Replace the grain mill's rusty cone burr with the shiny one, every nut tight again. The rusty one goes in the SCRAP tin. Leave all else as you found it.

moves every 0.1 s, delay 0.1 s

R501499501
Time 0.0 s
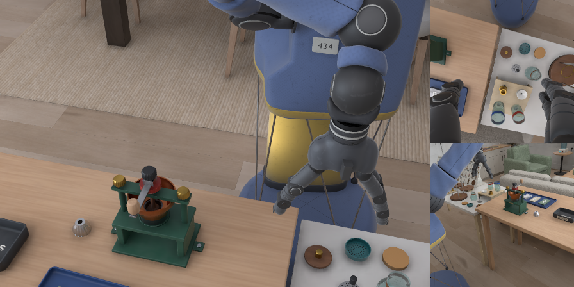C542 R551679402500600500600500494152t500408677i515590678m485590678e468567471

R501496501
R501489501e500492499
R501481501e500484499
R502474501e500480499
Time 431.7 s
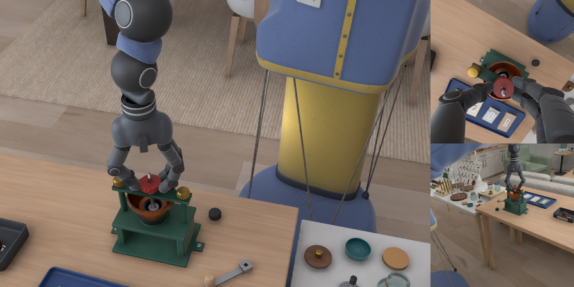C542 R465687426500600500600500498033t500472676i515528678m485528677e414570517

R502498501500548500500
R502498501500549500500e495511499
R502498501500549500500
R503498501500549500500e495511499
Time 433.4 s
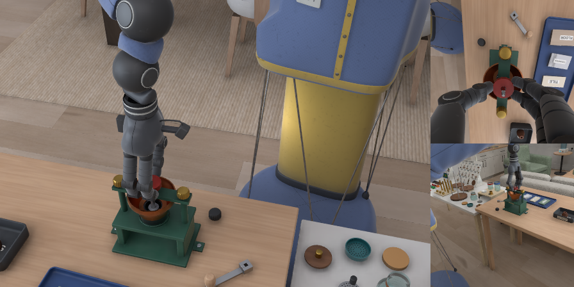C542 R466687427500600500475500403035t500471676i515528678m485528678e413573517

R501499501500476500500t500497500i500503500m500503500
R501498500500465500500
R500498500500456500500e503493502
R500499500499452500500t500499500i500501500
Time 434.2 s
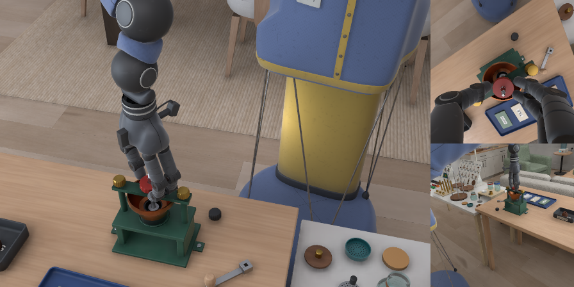C542 R465687426500600500578500438043t500466677i515532678m485532678e417565517

R501498499500451500500
R500499500500451500500e506491499
R501499500500452500500
R502498500499452500500m500501500e508489499
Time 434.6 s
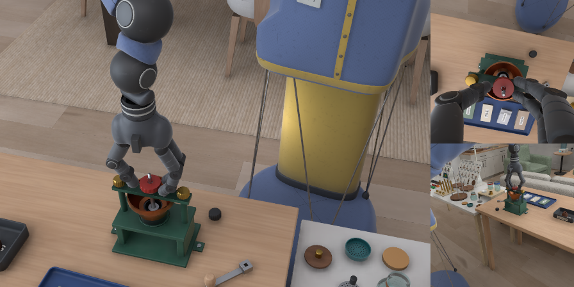C542 R465687426500600500600500497043t500466677i515532678m485532678e419561517

R503498499499451500500
R502498500500451500500
R501498500500451500500e509490498
R501498500500452500500
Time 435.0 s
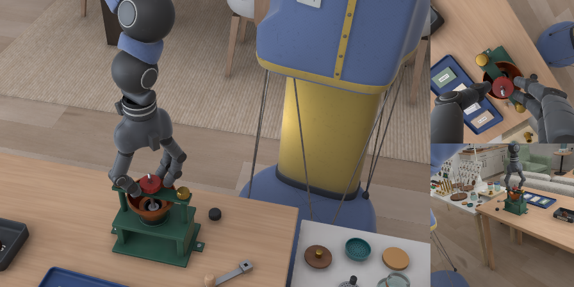C542 R466687426500600500570500572044t500466677i515532678m485533678e424555517

R503498500500452500500e509489498
R503498500500452500500
R502499501500451500500e510489498
R502499501499450500500
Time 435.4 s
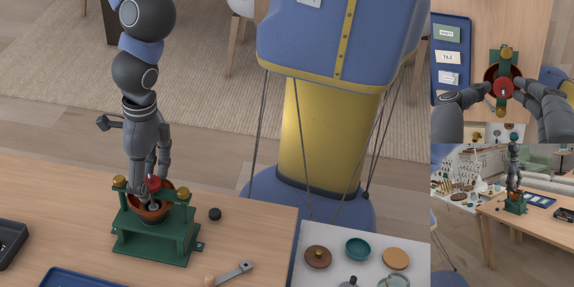C542 R466686426500600501513499599044t500466677i515532678m485533678e427551516

R502498501499450500500e511488499
R502498501500451500500
R503498501500451500500e513488497
R502499502500450499500
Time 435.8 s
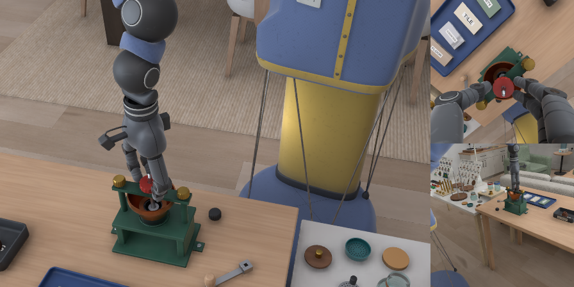C542 R466687426500600500435500576044t500466677i515532678m485533678e434543516

R501499502500449500500
R501498501500451500500e514488497
R502498502500452500500t500503500i500497500m500498500
R502499502500459500500t500505500i500494500m500496500e499501499
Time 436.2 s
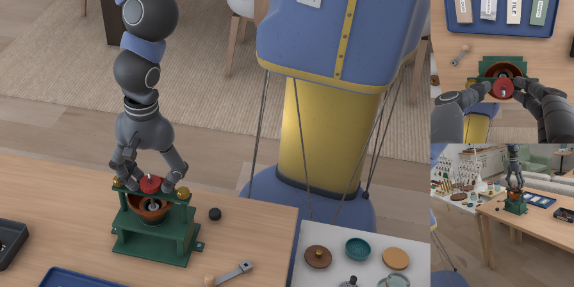C542 R466687426500600500401500511044t500466677i515532678m485533678e440537515

R501498501500468500500t500505500e484514502
R500499501500481499500t500505500i500499499m500496500e482517502
Rt500501500m500496500e486515500
R502499500500508500500i500498499m500499500e484518499
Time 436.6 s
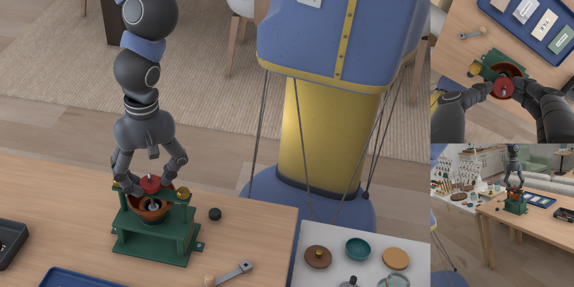C542 R466687427500600500404500472036t500470677i515529679m485529678e436541516

R502499500500521501500t500505498i500493499m500497499
R501499500500533501500t500511497i500490498m500493498
R502498499500542500500t500512496i500490498m500492498
R502498499500548500500t500513496i500490498m500491498
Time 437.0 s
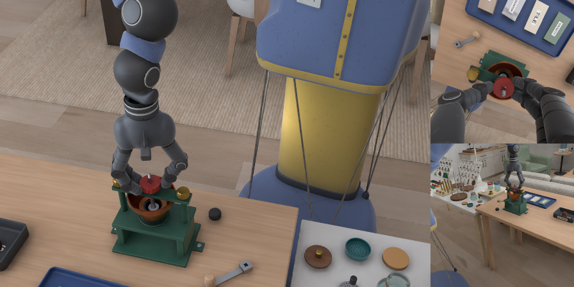C542 R466687426500600500400500499035t500471677i515529678m485529678e431546517

R501499500500549500500t500514495i500488497m500490497
R501498500500549501500m500489497e490514498
R501498500500549501500m500490497
R501498500500549500500e491514499
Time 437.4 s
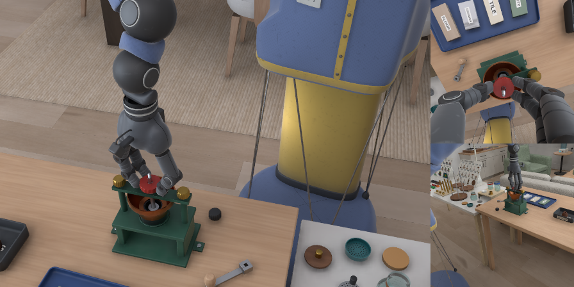C542 R466687426500600500431500573033t500472676i515528678m485528678e424554516

R500498500500549500500
R500498500500549500500
R500498500500549500500e491513499
R500498501500548500500
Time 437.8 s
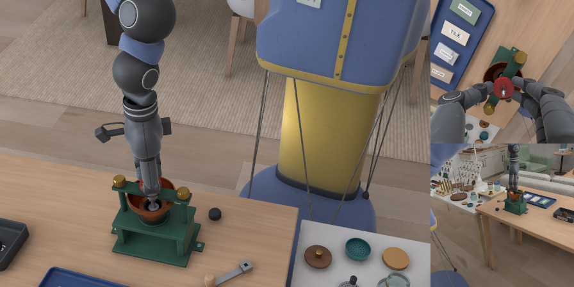C542 R466687426500600500498500600033t500472676i515528678m485528678e420560517

R501498501500549501500
R501498501500549500500e493513499
R501498501500549500500
R501498501500549500500
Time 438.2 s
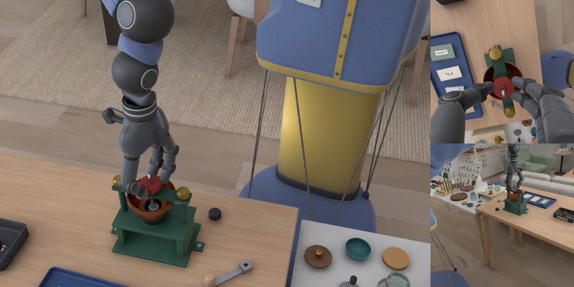C542 R466687426500600500558500581033t500472676i515528678m485528678e418563517

R501498501500548500500e494513499
R501498502500549500500
R502498502500549501500e495511499
R502498501500549500500
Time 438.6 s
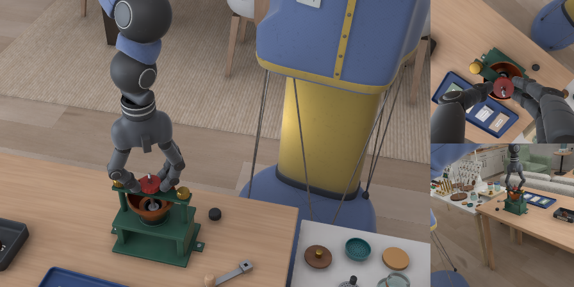C542 R465687426500600500599500512033t500472676i515528678m485528678e414569517

R502498501500548500500e495511499
R502498502500548500500
R502498501500549500500e495511499
R502498501500549500500
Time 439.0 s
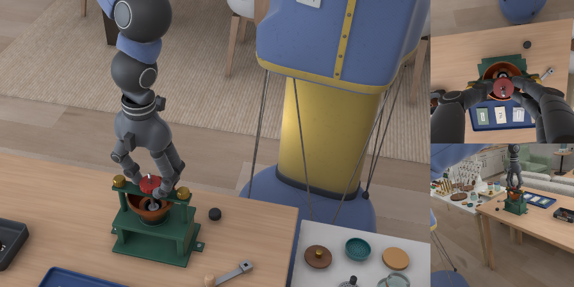C542 R465687427500600500582500443033t500472676i515528678m485528678e412574517

R503498501500549500500e496511498
R503498501500549500500
R503498501500549500500e497510498
R503498501500545500500e500502499
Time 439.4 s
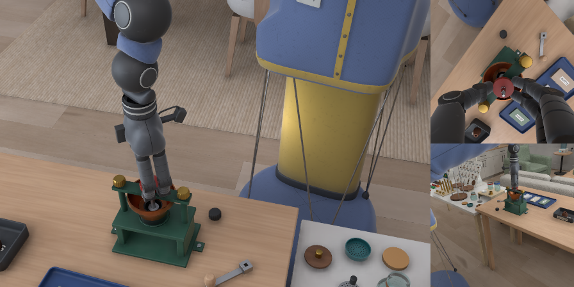C542 R466687427500600500531500405033t500472676i515528678m485528678e411577517

R503498500500536500500e506489499
R502498500500524500500e507484501
R502498500500512500500
hold
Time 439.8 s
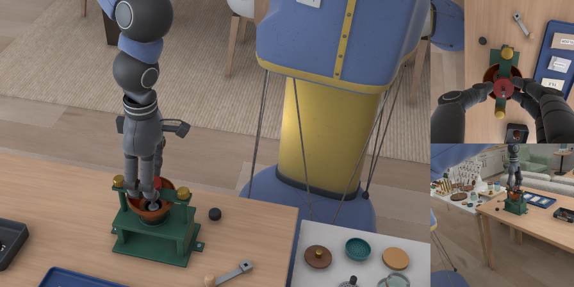C542 R466687427500600500478500403033t500472676i515528678m485528678e413573517

hold
R502498500500499500500t500512497i500491498m500492498
Rt500504499i500497499m500497499
Rt500499500i500501500m500501500
